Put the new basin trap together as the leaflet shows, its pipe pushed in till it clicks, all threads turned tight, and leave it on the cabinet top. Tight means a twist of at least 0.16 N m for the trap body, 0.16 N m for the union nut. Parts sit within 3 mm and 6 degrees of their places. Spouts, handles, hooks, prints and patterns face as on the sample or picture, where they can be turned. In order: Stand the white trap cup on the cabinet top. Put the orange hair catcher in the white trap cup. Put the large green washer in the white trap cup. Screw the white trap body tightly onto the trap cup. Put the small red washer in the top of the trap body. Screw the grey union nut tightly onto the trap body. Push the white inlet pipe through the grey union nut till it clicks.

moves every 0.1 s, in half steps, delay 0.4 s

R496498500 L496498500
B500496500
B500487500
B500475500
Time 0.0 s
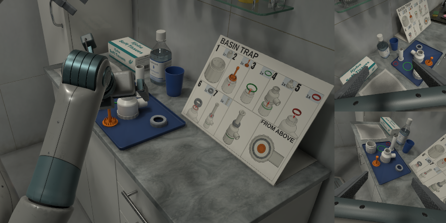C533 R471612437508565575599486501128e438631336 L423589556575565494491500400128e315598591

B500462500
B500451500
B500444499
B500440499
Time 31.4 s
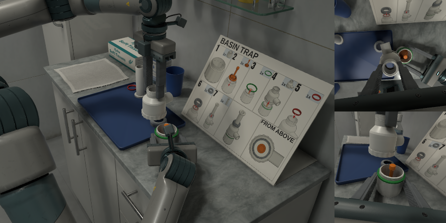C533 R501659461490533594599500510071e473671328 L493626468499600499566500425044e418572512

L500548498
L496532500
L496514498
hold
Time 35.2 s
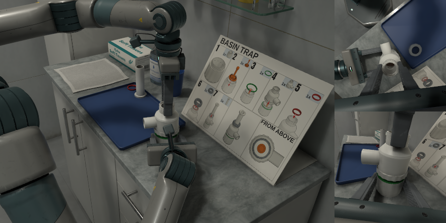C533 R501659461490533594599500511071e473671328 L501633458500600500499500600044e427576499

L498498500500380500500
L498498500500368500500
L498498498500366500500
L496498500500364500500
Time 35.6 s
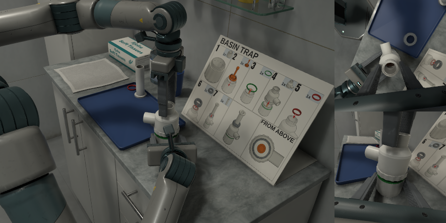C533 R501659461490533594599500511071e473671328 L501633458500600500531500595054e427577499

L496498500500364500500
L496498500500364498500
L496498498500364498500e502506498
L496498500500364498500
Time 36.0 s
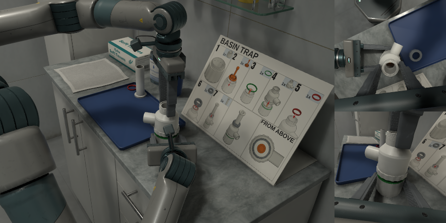C533 R501659461490533594599500511071e473671328 L501633458500600501458499591054e427577499

L498498500498364500500
L498498500498366500500
L498498498500366500500
L496498498500366500500
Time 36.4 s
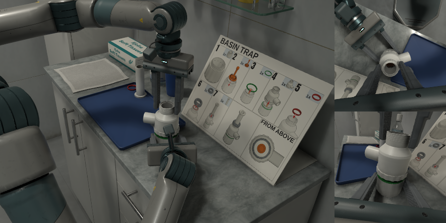C533 R501659461490533594599500511071e473671328 L501633458500600501405500531054e427576499

L496498498500364500500
L496496500500364498500
L496496500500364498500
L498496500500364500500
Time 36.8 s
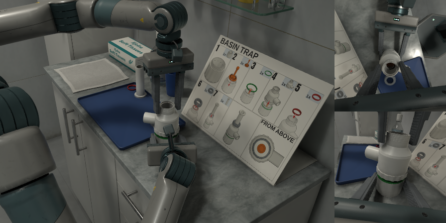C533 R501659461490533594599500511071e473671328 L501633458499600500412499453054e427576499

L498498500500364500500
L498498500500364500500e502500496
L496498498500366500500
L496498500500366500500
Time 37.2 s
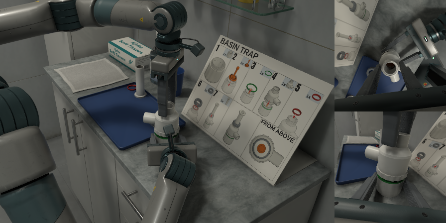C533 R501659461490533594599500511071e473671328 L501633458500600500474500404054e427575499

L496498500500366500500
L498498500500364500500
L496498498500364500500
L498498500500364500500e502498496
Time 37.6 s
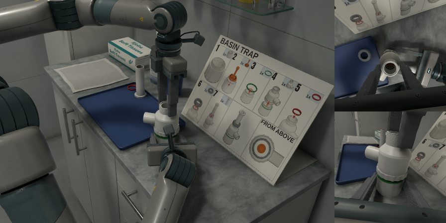C533 R501659461490533594599500511071e473672328 L501633458500600500552500415054e427574499

L498498500500364498500
L498498500500372498500
L496498500500410500500
L496498500500454500500
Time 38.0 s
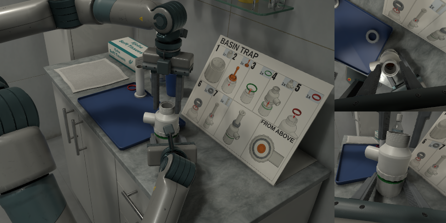C533 R501659461490533594599500511071e473672328 L501633458500600499598500479054e426573499

hold
hold
L496498500500500500500
hold
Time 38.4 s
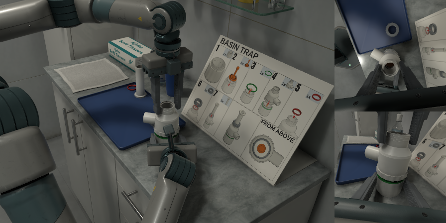C533 R501659461490533594599500511071e473671328 L501633458501600500586499551054e426572500

L496496500500508500460
L498498500500544500460
L498498500500588500460
L498498500500620500490
L498498500500632500490
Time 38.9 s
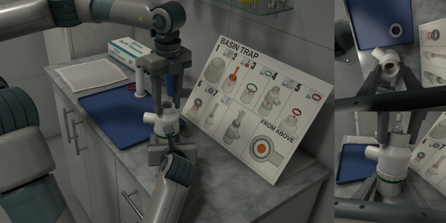C533 R501659461490533594599500511071e473671328 L501633458501600500583499556054e426572500

L498498500500634500490
L498498500500636500500
L496498500502636500500
L496498500502636498500
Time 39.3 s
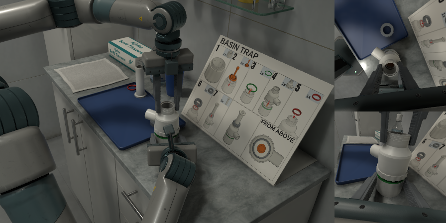C533 R501659461490533594599500511071e473671328 L501634458500600500598500518044e426573500

L496498500502634498500
L498498500500634500500
L498498500500634500500
L498498500502636500500
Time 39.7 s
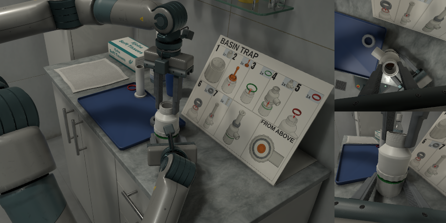C533 R501659461490533594599501511071e473671328 L501634458500600499581500441044e427574499

L498498498502636498500e506512494
L498498498500636498500
L498498500500636498500
L498498500500636498500
